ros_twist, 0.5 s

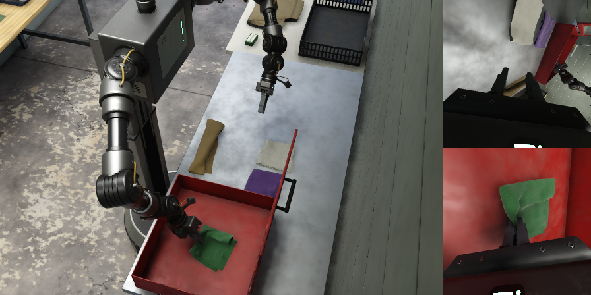R 395 -450 30, 55 2 -83, 83 2 55, 4. L 424 177 118, 3 -75 -66, 2 -66 75, 37. Base. Camera 798 -1168 1545, -25 59 -77, 93 36 -3

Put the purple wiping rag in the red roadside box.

right_twist: {linear: {x: -0.004, y: 0.019, z: 0.007}, angular: {x: 0.00, y: 0.05, z: 0.01}}
right_gripper: {position: 0.018}
left_twist: {linear: {x: 0.000, y: 0.000, z: 0.000}, angular: {x: 0.00, y: 0.00, z: 0.00}}
left_gripper: {position: 0.037}
cmd_vel: {linear: {x: 0.000, y: 0.000}, angular: {z: 0.000}}
